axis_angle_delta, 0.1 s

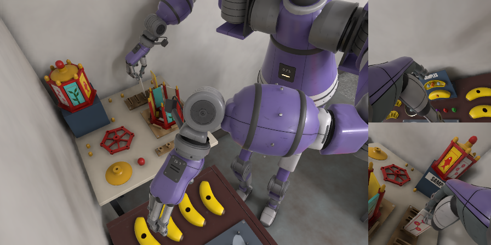R 203 -557 934, 8 -3 -100, 92 -38 9, 0, tips 15 40 123, 23 54 125, 6 54 125, -10 41 58. L 605 -7 1113, 0 0 -100, -100 0 0, 96, tips 15 12 123, 21 -106 124, 4 -106 125, -13 -107 122. Base. Camera 756 197 1632, -48 -46 -75, -61 79 -8

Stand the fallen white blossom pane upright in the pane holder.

right position: 0.0 0.0 3.1; thumb: 0.1 0.7 -0.2; index: -0.1 -0.6 -0.2; middle: 0.0 -0.3 -0.2; ring: 0.0 0.1 -0.2
left position: 0.0 0.0 0.0
